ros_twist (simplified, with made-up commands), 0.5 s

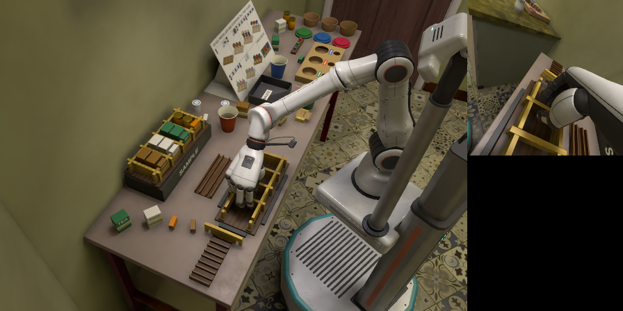R 277 430 54, -5 2 -100, -40 92 3, 15, tips 21 48 177, 34 84 178, 9 84 177, -14 59 81, -31 59 73. Base. Camera -296 1007 1188, 50 -44 -75, -64 -77 1

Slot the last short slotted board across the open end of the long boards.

twist: {linear: {x: 0.000, y: 0.001, z: 0.025}, angular: {x: 0.00, y: 0.00, z: 0.00}}
gripper: {position: 0.016}
thumb: {thumb_x: 0.000, thumb_y: 0.000, thumb_z: 0.000}
index: {index_x: 0.000, index_y: 0.000, index_z: 0.000}
middle: {middle_x: 0.000, middle_y: 0.002, middle_z: 0.002}
ring: {ring_x: 0.000, ring_y: 0.000, ring_z: 0.009}
little: {little_x: 0.001, little_y: -0.004, little_z: 0.012}
cmd_vel: {linear: {x: 0.000, y: 0.000}, angular: {z: 0.000}}
